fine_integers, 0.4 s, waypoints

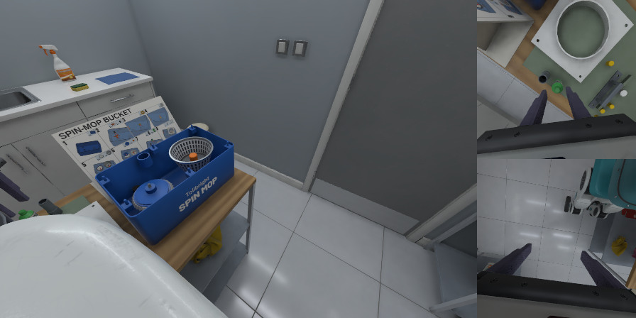R 301 -301 321, 0 0 -100, 0 100 0, 128. L 11 793 115, 0 0 -100, -69 -72 0, 49. Base. Head 34 40. Camera 140 48 568, 63 43 -65, 56 -83 0
30070,-30081,32137,-3,-31409,30,12800,1089,79319,11457,-29121,11710,58,4889,0,0,0,5990,7012

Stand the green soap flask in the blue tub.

30071,-30075,32141,-2,-31410,30,12800,901,79207,6684,-29120,11717,54,4889,1,-1,1,5984,7013
